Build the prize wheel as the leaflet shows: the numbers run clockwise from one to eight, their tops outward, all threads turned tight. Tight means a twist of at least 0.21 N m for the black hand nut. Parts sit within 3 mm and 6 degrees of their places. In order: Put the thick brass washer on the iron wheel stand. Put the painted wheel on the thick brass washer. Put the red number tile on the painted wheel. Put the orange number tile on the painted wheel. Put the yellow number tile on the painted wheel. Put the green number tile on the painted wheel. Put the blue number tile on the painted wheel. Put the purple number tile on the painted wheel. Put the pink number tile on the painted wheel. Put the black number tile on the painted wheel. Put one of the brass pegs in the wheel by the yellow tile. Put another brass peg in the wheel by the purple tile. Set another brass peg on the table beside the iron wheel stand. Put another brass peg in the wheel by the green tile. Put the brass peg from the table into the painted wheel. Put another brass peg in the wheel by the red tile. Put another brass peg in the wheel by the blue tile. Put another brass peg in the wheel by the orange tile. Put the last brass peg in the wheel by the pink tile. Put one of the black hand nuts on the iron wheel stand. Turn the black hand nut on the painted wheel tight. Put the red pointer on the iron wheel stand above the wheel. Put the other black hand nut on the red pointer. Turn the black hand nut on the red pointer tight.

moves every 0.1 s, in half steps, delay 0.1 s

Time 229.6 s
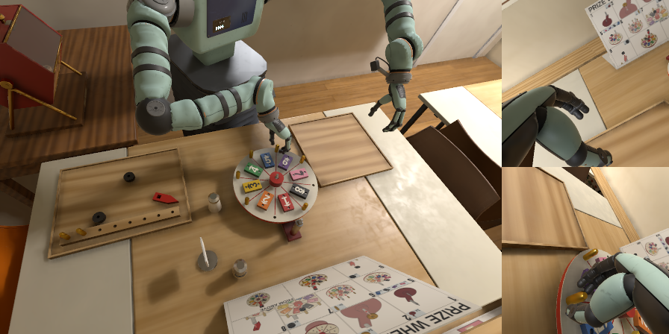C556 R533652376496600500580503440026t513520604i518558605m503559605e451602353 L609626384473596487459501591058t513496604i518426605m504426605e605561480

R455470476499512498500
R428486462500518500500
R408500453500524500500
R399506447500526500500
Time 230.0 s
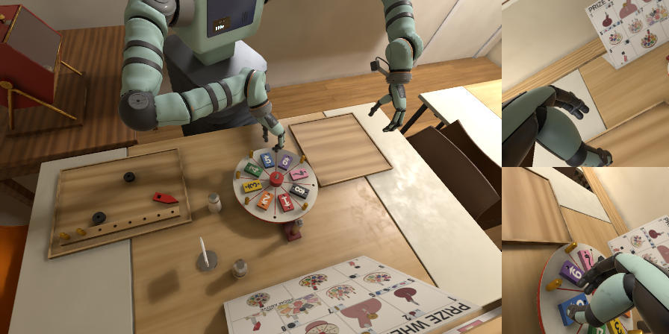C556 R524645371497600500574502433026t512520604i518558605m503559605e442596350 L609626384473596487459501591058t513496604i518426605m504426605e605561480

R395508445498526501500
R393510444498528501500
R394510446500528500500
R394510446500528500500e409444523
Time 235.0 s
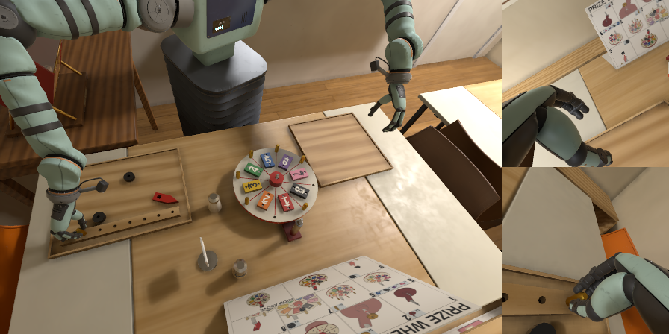C556 R396662302500600500469500405007t513527605i518547606m503547606e386563370 L609626384473596487459501591058t513496604i518426605m504426605e605561480

Rt501508498i499496498m501499499
Rt501513496i499495497m501499498
Ri500494497m501497498
Ri500492497m500495498
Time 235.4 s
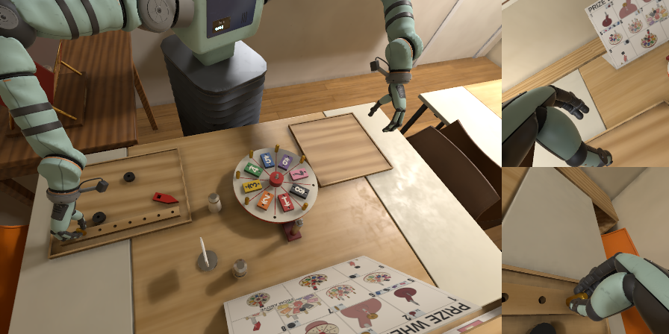C556 R396662302500600500469500405006t513529604i517547605m504547605e386563370 L609626384473596487459501591058t513496604i518426605m504426605e605561480

hold
hold
R501488502
R504474502
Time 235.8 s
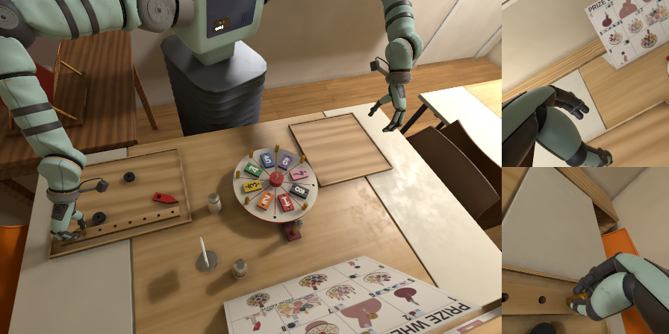C556 R396662302500600500469500405005t513529604i519546605m503547605e386563370 L609626384473596487459501591058t513496604i518426605m504426605e605561480

R522466505500498500500
R544464506500494500500
R571472508500490500500
R593480511500486500500
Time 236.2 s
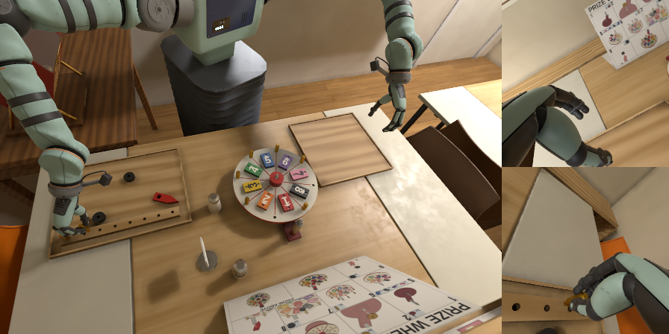C556 R403654302500600500472500404005t513529604i519545605m503547605e386559371 L609626384473596487459501591058t513496604i518426605m504426605e605561480

R609486513500484500500
R614488514500484500500
R617488515500482500500e519522477
R617486515500482500500
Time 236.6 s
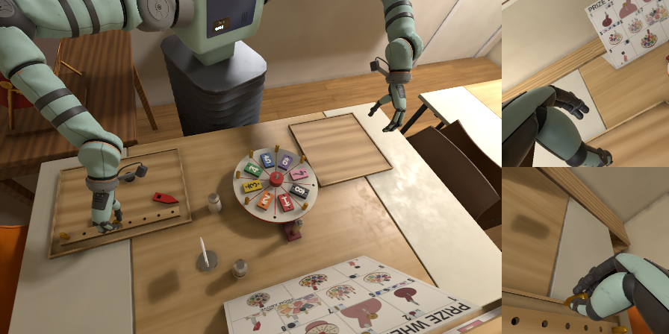C556 R427651305499600500484499401005t513529604i519545605m503547605e387561369 L609626384473596487459501591058t513496604i518426605m504426605e605561480

R618486512500484500500
R618488512502484499500
R619488514502482499500
R617486515500482500500i499495498
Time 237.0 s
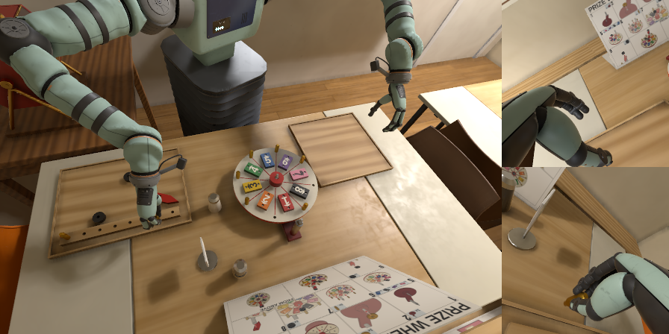C556 R453648307499600500497500400005t513529604i519545605m503547605e394568362 L609626384473596487459501591058t513496604i518426605m504426605e605561480

R617486515500482500500
R617488515499482498500
R616488513499484498500e576536467
R618486512500484500500e583528470
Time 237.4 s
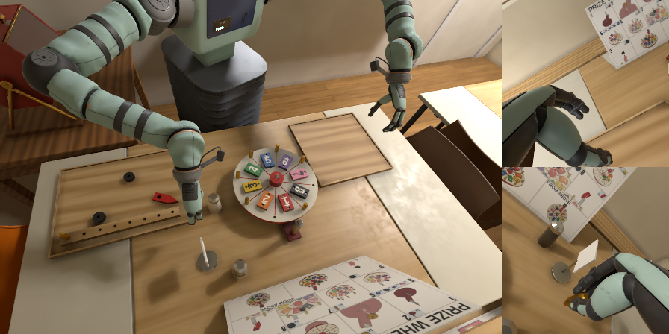C556 R479645310499600500510500401005t513529604i518545605m503547606e406578355 L609626384473596488459501591058t513496604i518426605m504426605e605561480

R616486513500482500500
R617488515499482498500
R617488515499484498500
R614492514500484500500
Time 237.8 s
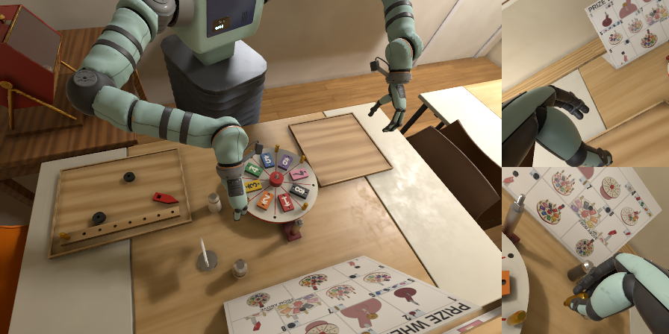C556 R505642313499600500523501403005t513529604i518545605m503547606e425584349 L609626384473596487459501591058t513496604i518426605m504426605e605561480

R604504513498484501500
R589520511497486499500
R561538507499492498500
R531546504499496498500i499497499m501493497
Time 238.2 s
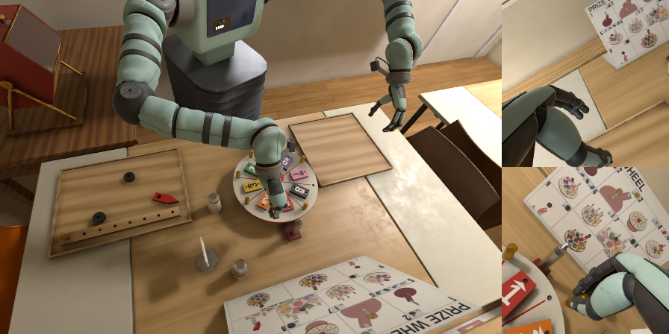C556 R527644315497600500533501406004t513530604i518544605m503548606e445589349 L609626384473596487459501591058t513496604i518426605m504426605e605561480

R508534502
hold
Rt500507498i500499500m500494497
hold
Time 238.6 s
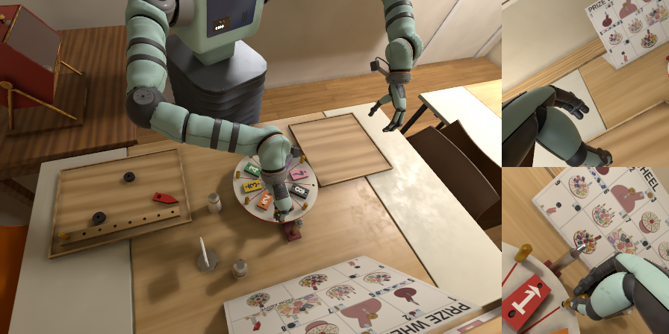C556 R529649315498600500534501406004t513529604i518544605m503548606e449593350 L609626384473596487459501591058t513496604i518426605m504426605e605561480

hold
Rt499507498
hold
R497500499
hold
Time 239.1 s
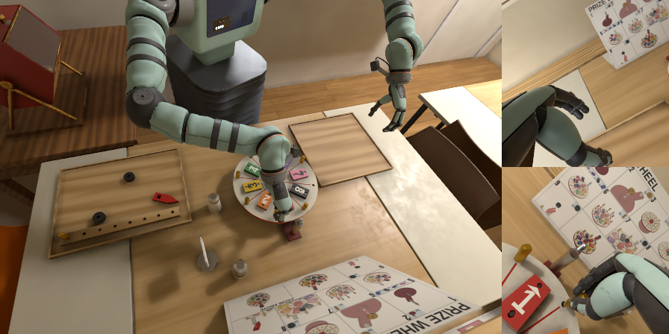C556 R529650315498600500534500406004t514529604i518545605m503547606e449593350 L609626384473596487459501591058t513496604i518426605m504426605e605561480

Ri499497499m501494497
hold
Rt498508498m501493497
R499502503497500499500t498508497
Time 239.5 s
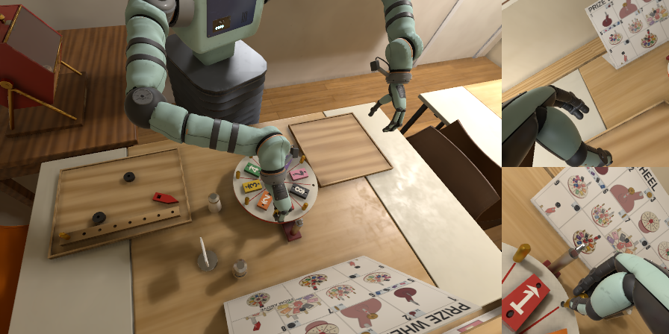C556 R529649315498600500534500406004t514529604i518544605m503547606e449593350 L609626384473596487459501591058t513496604i518426605m504426605e605561480

R500502504493500497500
R500502504492500495500
R499502503494500499500
hold
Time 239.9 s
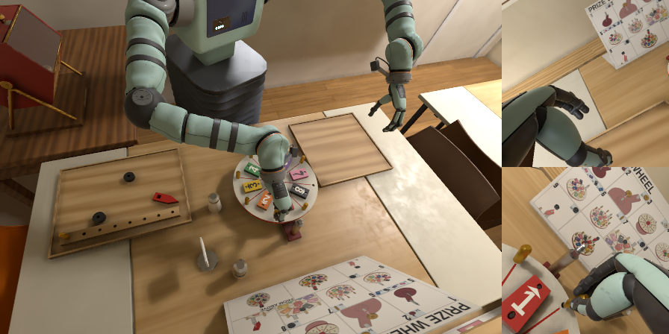C556 R529650315500600496534496406004t513529604i517544605m503548606e448594350 L609626384473596487459501591058t513496604i518426605m504426605e605561480

hold
R501502502498500501500
R501504502497500502500
hold
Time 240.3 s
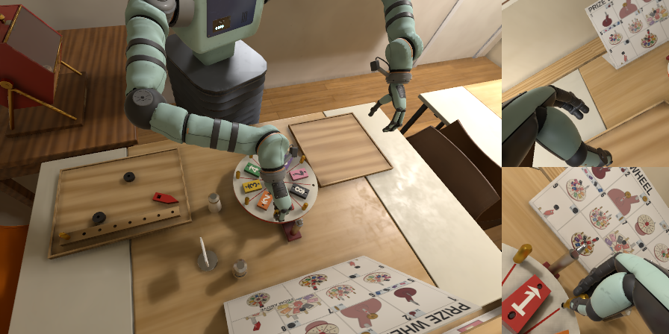C556 R530650315499600495534495406004t513529604i517544605m503548606e449594350 L609626384473596487459501591058t513496604i518426605m504426605e605561480

hold
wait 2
R498502501
R498506501
R498510501e502498499
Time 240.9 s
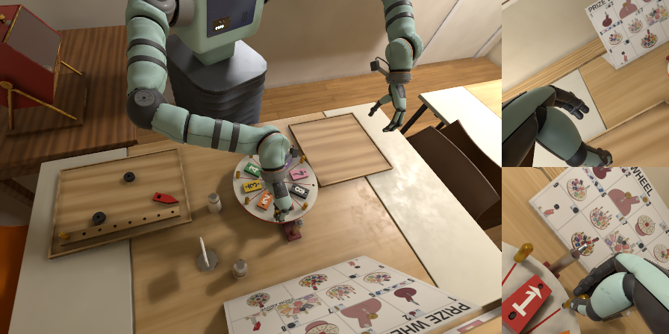C556 R530651315498600494534495406004t513529604i517544605m503548606e449594350 L609626384473596487459501591058t513496604i518426605m504426605e605561480

R498516501
R498518501
R499512503
hold
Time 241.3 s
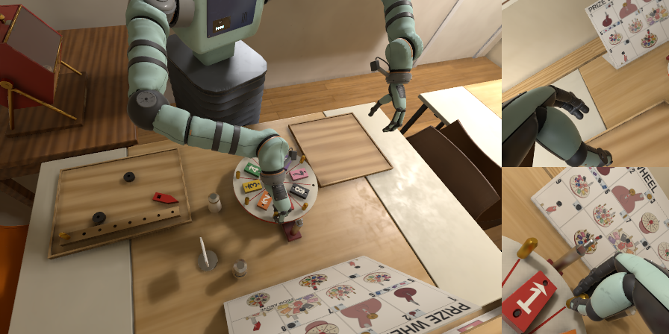C556 R530654315498600494534495406004t513529604i517544605m503548606e449595350 L609626384473596487459501591058t513496604i518426605m504426605e605561480

Rm501492496
R498504501
Rt499506498i500499499m501494497
Rt500502499i500499500m500498499
Rt500499500i500501500m500501500
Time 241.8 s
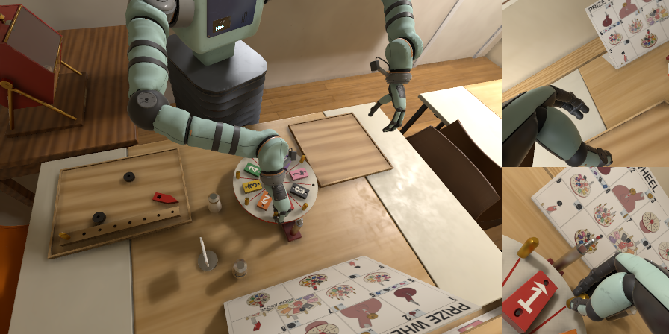C556 R530654315498600494534495406004t513529604i517544605m503547606e449595351 L609626384473596487459501591058t513496604i518426605m504426605e605561480

Rt500499500i500502500m500501500
Rt500498500m500502500
Rt500498500i500503500m500502500
Rt500494500i500508500m500507499
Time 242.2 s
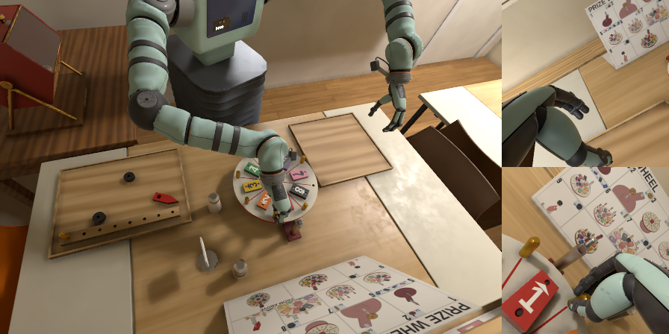C556 R530654315498600494534495406008t513527604i517546605m503550606e449596351 L609626384473596487459501591058t513496604i518426605m504426605e605561480

Rt500491500i500512500m500509499
Rt500493500
Rt500498500
hold
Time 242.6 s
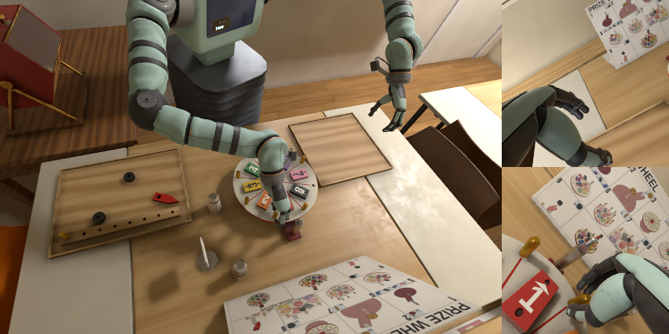C556 R530654315498600494534495406025t513520604i517556605m503558605e449596351 L609626384473596487459501591058t513496604i518426605m504426605e605561480

hold
R498496501
R498476501
R498456501
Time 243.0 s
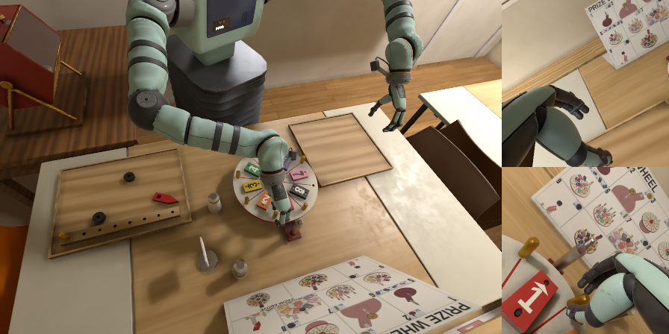C556 R529653315498600494534495406026t513520604i518558605m503559605e449595351 L609626384473596487459501591058t513496604i518426605m504426605e605561480

R494442501
R488438500500502500500
R468438498500506500500
R443444495500508500500
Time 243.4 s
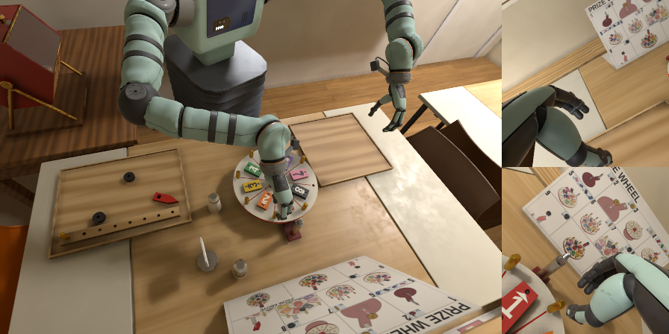C556 R528640315499600493533494406026t513520604i518558605m503559605e447590349 L609626384473596487459501591058t513496604i518426605m504426605e605561480

R415468491502512499500e430466494
R395494490502514499500e416472500
R384510487502516499500e406478508
R381518486503518501500
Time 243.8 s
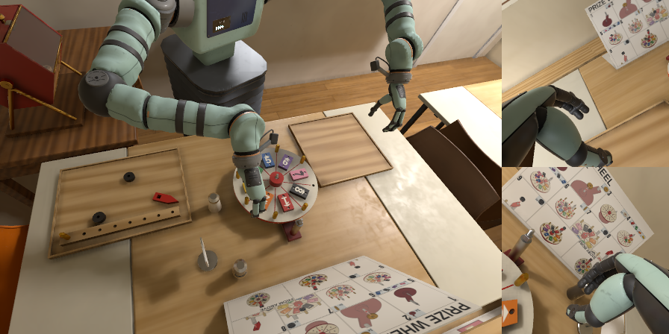C556 R508634313499600494524494403026t513520604i518558605m503559605e432583348 L609626384473596487459501591058t513496604i518426605m504426605e605561480

R381520486503518501500
R379522487502518499500
R379522487502518499500
R381520489503516501500
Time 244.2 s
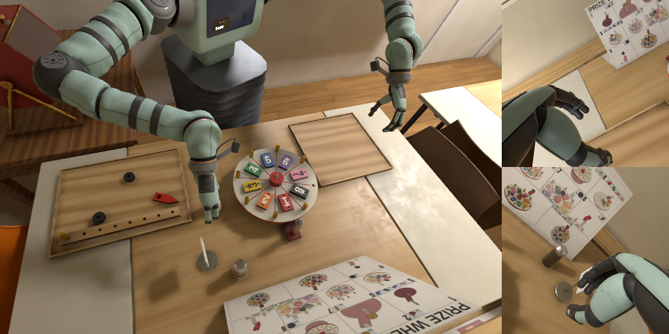C556 R483639310500600495511495401026t513520604i518558605m503559605e412578352 L609626384473596487459501591058t513496604i518426605m504426605e605561480

R382520488503516501500
R382520488502518499500
R381520486502518499500
R382520488503518501500
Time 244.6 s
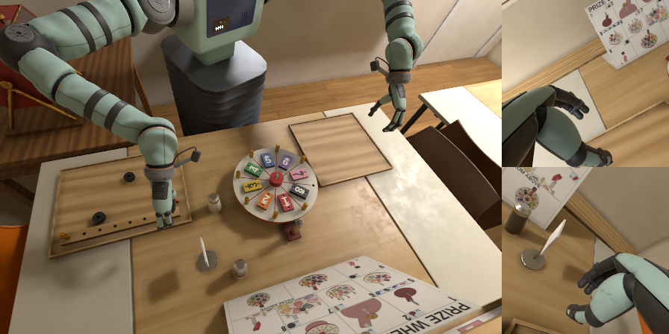C556 R457643307500600496498496400026t513520604i517558605m503559605e397570360 L609626384473596487459501591058t513496604i518426605m504426605e605561480

R382518488503518501500
R382518488502518499500
R382518488500516500500
R382520488501516502500
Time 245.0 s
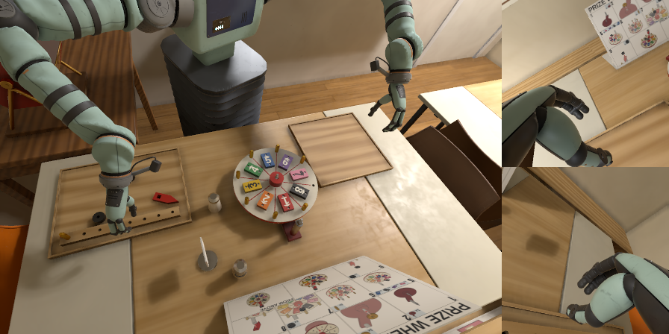C556 R431647304500600498485498401026t513520604i517558605m503559605e389562367 L609626384473596487459501591058t513496604i518426605m504426605e605561480

R382520488503518501500
R382520488502518499500
R382518488500516500500
R388518489501516502500
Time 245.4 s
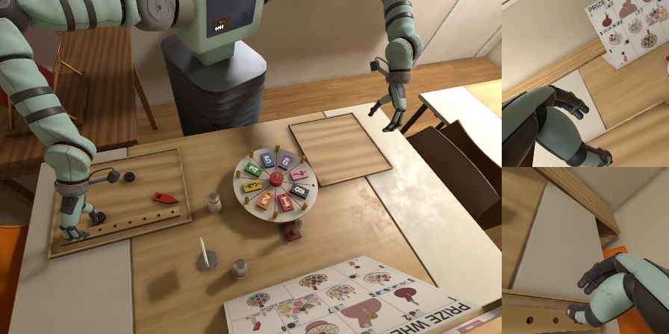C556 R405651301500600499472500404026t513520604i517558605m503559605e386557371 L609626384473596487459501591058t513496604i518426605m504426605e605561480

R407516489501514502500
R430512494500510500500
R463506497500506500500
hold
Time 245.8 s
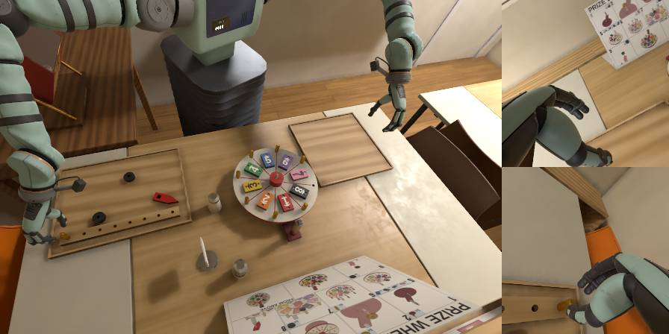C556 R387654299500600500464500407026t513520604i517558605m503559605e385558372 L609626384473596487459501591058t513496604i518426605m504426605e605561480

R499500503
hold
R499504503
R501518502
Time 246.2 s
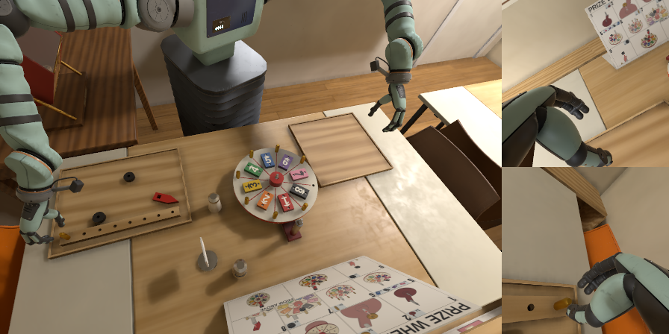C556 R386654299500600500463500407026t513520604i517558605m503559605e385558372 L609626384473596487459501591058t513496604i518426605m504426605e605561480

R501534502498498501500
R501536502
R501532502500498500500
R499520503
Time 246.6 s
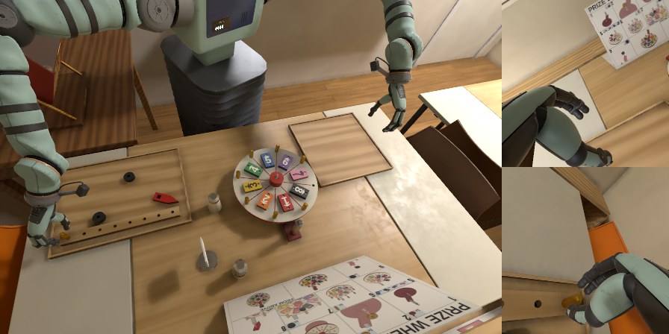C556 R386660299500600500464500407026t513520604i517558605m503559605e385563371 L609626384473596487459501591058t513496604i518426605m504426605e605561480

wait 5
R501500502
hold
hold
hold
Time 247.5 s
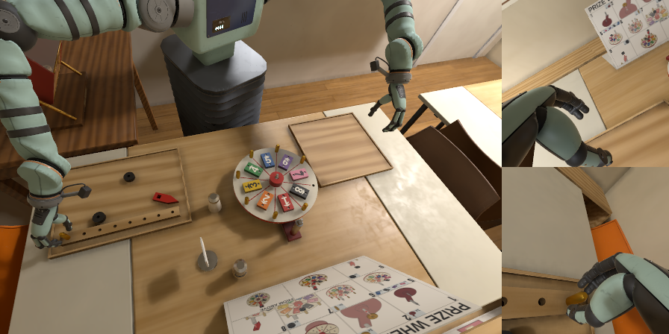C556 R386662299500600500465500406026t513520604i517558605m503559605e385565370 L609626384473596487459501591058t513496604i518426605m504426605e605561480

Rt500504500i500496500m500495500
hold
Rm500495500
Rt500503500i500496500m500495500
Rt500503500m500495500
